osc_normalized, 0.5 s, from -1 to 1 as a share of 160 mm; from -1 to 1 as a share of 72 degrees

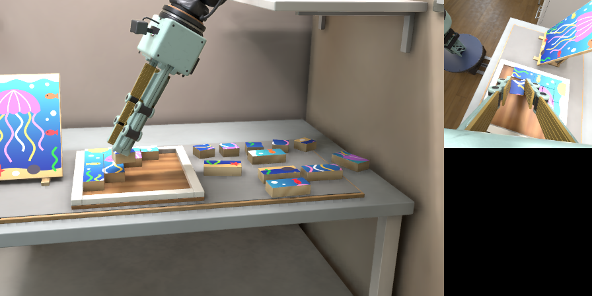R 725 -274 853, -9 48 -87, 98 18 0, 38. Base. Camera -298 -250 1164, 93 -20 -31, -20 -98 2

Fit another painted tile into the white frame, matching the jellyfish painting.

[-0.076, 0.073, -0.118, 0.002, 0.003, -0.100, 0.67, 0.000, 0.000, 0.000]
